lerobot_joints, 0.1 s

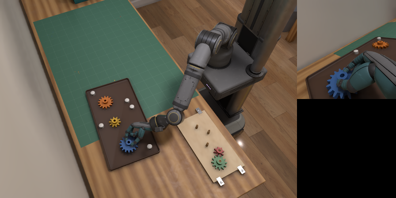R joints -30 52 4 77 87 -46 7, 664 237 40, 75 34 -56, 42 -91 0, 9, tips 13 25 104, 12 56 105, 5 37 54. Torso joints 445. Base. Camera 784 670 1010, -24 -50 -83, -89 45 -1
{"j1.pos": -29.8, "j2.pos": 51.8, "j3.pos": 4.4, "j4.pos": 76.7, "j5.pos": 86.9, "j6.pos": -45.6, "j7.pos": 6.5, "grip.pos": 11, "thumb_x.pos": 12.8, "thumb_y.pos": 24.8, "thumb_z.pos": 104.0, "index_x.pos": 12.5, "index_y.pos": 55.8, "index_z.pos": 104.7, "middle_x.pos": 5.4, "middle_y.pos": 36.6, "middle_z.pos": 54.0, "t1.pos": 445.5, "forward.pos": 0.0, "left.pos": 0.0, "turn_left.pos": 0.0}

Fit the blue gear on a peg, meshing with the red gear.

{"j1.pos": -32.6, "j2.pos": 42.1, "j3.pos": 6.7, "j4.pos": 86.0, "j5.pos": 88.7, "j6.pos": -48.9, "j7.pos": 5.9, "grip.pos": 0, "thumb_x.pos": 13.9, "thumb_y.pos": 33.7, "thumb_z.pos": 101.5, "index_x.pos": 13.8, "index_y.pos": 46.6, "index_z.pos": 102.4, "middle_x.pos": 5.4, "middle_y.pos": 37.6, "middle_z.pos": 53.2, "t1.pos": 445.5, "forward.pos": 0.0, "left.pos": 0.0, "turn_left.pos": 0.0}
